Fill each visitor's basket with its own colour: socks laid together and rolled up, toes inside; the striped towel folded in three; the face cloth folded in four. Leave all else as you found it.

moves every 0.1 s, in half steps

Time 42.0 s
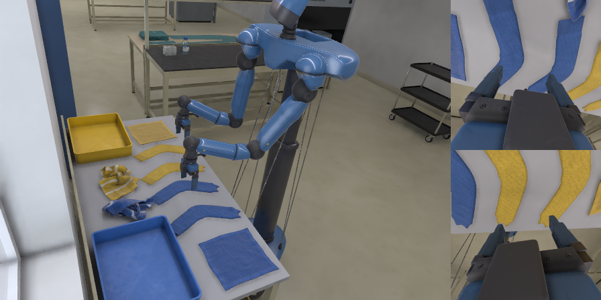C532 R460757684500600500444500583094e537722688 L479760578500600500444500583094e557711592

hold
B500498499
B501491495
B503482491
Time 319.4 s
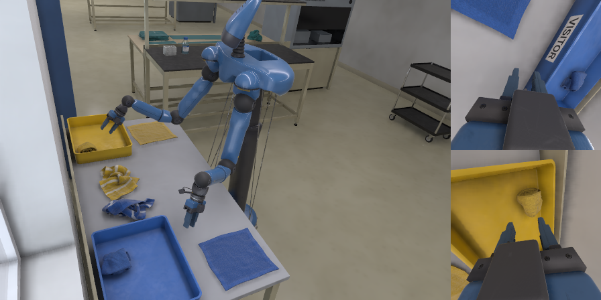C532 R341767699444579473429438466050e446750733 L484784527480590461437458435030e527759618

hold
hold
hold
R515498487498502496500
R532498472497506492496
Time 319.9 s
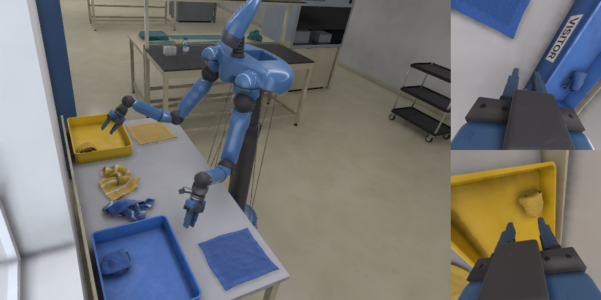C532 R342767698445579473428439466050e446750733 L484783527480590461437458435030e527759618

R549498457495508488500
R562498448493512483494
R566500441493514481500
R565500439491512481493
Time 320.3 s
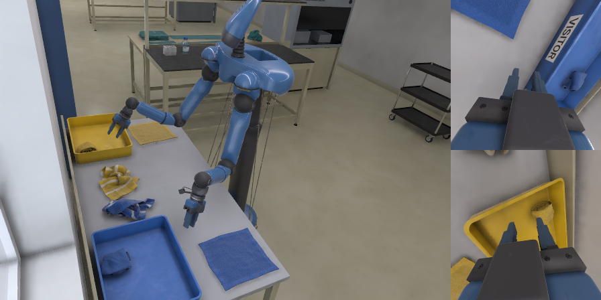C532 R354767687452584474419446475044e450752729 L484784527480590461437458435030e527759618

R563500438491512481500
R561502438493514479500
R559502436495514482500
R559504434497514482497
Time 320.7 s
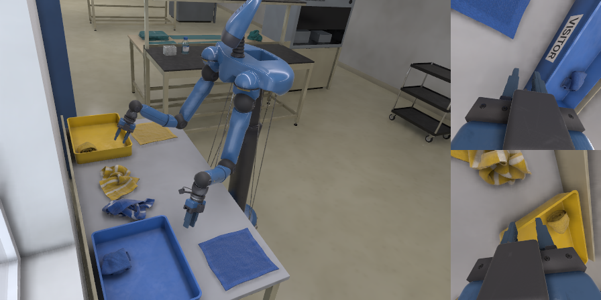C532 R370768672462589474410458488038e453752723 L484783527480590461437458435030e527759618

R559508430501516482500
R559510428503518482500
R561514428503518482500
R562520426503518482497
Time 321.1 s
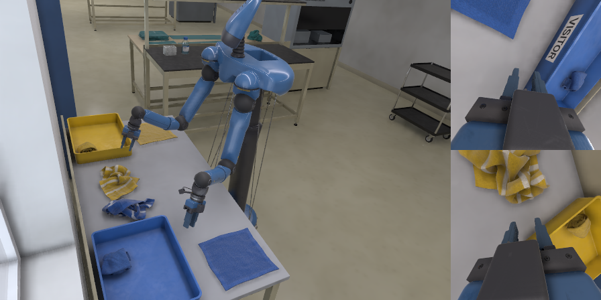C532 R383771656472594481404471500035e455750714 L484784527480590461437458435030e527759618

R559522428503518482500
R557524430503516482500
R553524436503516482500
R548526441505518482497
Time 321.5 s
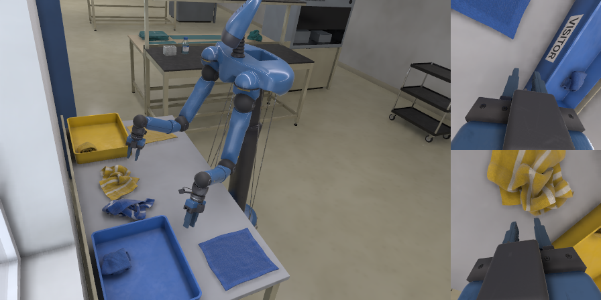C532 R395776641482598487402484513032e456746705 L484784527480590461437458435030e527759618

R542528449505518482500
R535528454503516484500
R527532462505514486500
R518536469507512488500
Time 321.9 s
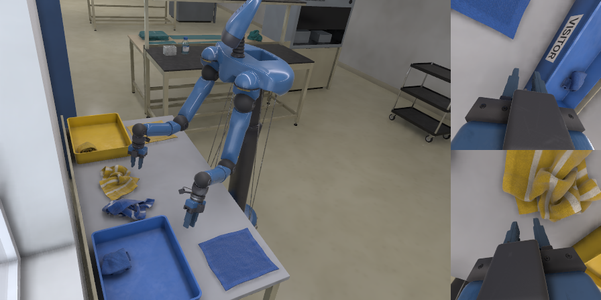C532 R402783631492599493403494524032e456741698 L484783527480590461437458435030e527759618

R512532477507508490500
R507524486504506494500
R502512494
R500502498
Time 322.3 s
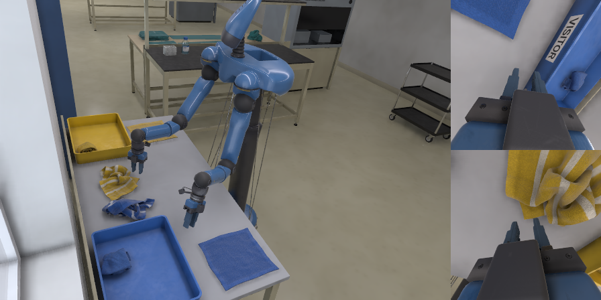C532 R403788629496600497404497528032e455737694 L484784527480590461437458435030e527759618

hold
hold
R498506500500498498500
R496516500502498498500
R494524502502498498500
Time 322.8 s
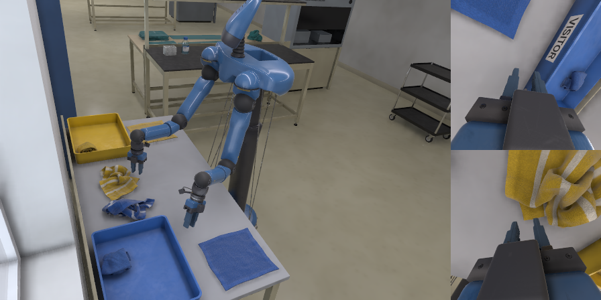C532 R403789628497600497404498527032e454736693 L484783527480590461437458435030e527759618

R492530501504496496500
R490532501504494496500
R490530499
R494526502502498498500
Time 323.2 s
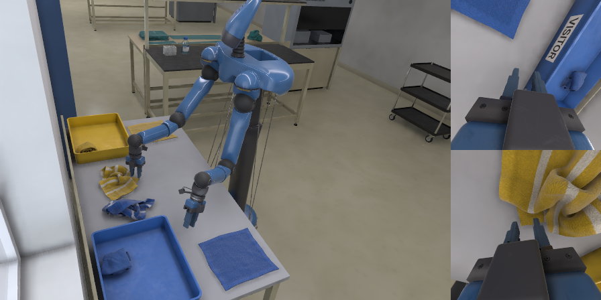C532 R401796629499600500403499524032e451733691 L484784527480590461437458435030e527759618

R496518502502498498500
R498508500500498500500
hold
R500500500
